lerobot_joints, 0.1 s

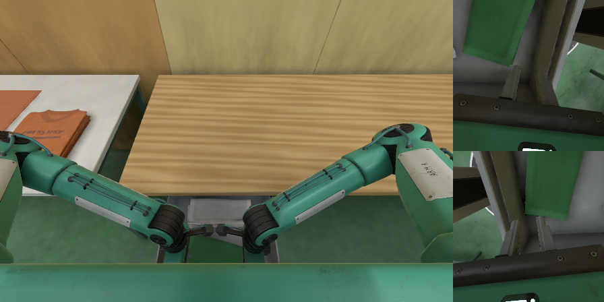R joints 70 26 -121 129 59 -63 22, 236 -60 805, -22 10 -97, 97 -1 -23, 25. L joints 70 37 -124 132 57 -62 14, 237 122 802, -23 -10 -97, -97 0 23, 25. Torso joints 703. Base. Head 0 52. Camera 130 0 1486, 61 0 -79, 0 -100 0
{"right_j1.pos": 69.9, "right_j2.pos": 25.6, "right_j3.pos": -121.4, "right_j4.pos": 128.8, "right_j5.pos": 59.2, "right_j6.pos": -62.8, "right_j7.pos": 22.2, "right_grip.pos": 23, "left_j1.pos": 70.0, "left_j2.pos": 36.5, "left_j3.pos": -123.5, "left_j4.pos": 132.2, "left_j5.pos": 57.0, "left_j6.pos": -61.8, "left_j7.pos": 14.3, "left_grip.pos": 23, "t1.pos": 702.6, "forward.pos": 0.0, "left.pos": 0.0, "turn_left.pos": 0.0, "pan.pos": -0.1, "tilt.pos": 52.0}

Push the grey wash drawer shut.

{"right_j1.pos": 70.6, "right_j2.pos": 26.1, "right_j3.pos": -121.1, "right_j4.pos": 130.2, "right_j5.pos": 58.7, "right_j6.pos": -63.6, "right_j7.pos": 23.1, "right_grip.pos": 23, "left_j1.pos": 70.7, "left_j2.pos": 36.8, "left_j3.pos": -123.3, "left_j4.pos": 133.7, "left_j5.pos": 56.3, "left_j6.pos": -63.3, "left_j7.pos": 15.5, "left_grip.pos": 23, "t1.pos": 702.5, "forward.pos": -0.1, "left.pos": 0.0, "turn_left.pos": 0.0, "pan.pos": -0.2, "tilt.pos": 52.0}
